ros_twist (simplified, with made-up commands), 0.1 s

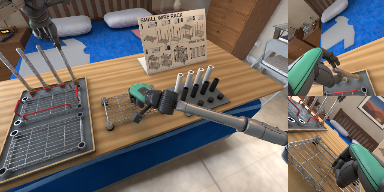R 523 99 234, 28 28 -92, 64 66 40, 0, tips 21 44 81, 17 50 125, 6 44 74, -10 40 66, -22 38 60. L 659 437 416, -1 1 -100, -76 -65 0, 22, tips 15 -29 124, 24 -66 125, 6 -67 124, -10 -40 65, -21 -40 58. Base. Head 6 39. Camera 141 8 685, 68 8 -73, 10 -100 -1

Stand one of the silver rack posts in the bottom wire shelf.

right_twist: {linear: {x: 0.000, y: 0.000, z: 0.000}, angular: {x: 0.00, y: 0.00, z: 0.00}}
right_gripper: {position: 0.000}
right_thumb: {thumb_x: 0.000, thumb_y: 0.000, thumb_z: 0.000}
right_index: {index_x: 0.000, index_y: -0.013, index_z: -0.010}
right_middle: {middle_x: 0.000, middle_y: 0.000, middle_z: 0.000}
right_ring: {ring_x: 0.000, ring_y: 0.000, ring_z: 0.000}
right_little: {little_x: 0.000, little_y: 0.000, little_z: 0.000}
left_twist: {linear: {x: 0.008, y: -0.004, z: -0.001}, angular: {x: 0.00, y: 0.00, z: 0.00}}
left_gripper: {position: 0.026}
left_thumb: {thumb_x: 0.000, thumb_y: 0.000, thumb_z: 0.000}
left_index: {index_x: 0.000, index_y: 0.000, index_z: 0.000}
left_middle: {middle_x: 0.000, middle_y: 0.000, middle_z: 0.000}
left_ring: {ring_x: 0.000, ring_y: 0.000, ring_z: 0.000}
left_little: {little_x: 0.000, little_y: 0.000, little_z: 0.000}
cmd_vel: {linear: {x: 0.000, y: 0.000}, angular: {z: 0.00}}
head: {pan: 0.00, tilt: 0.00}
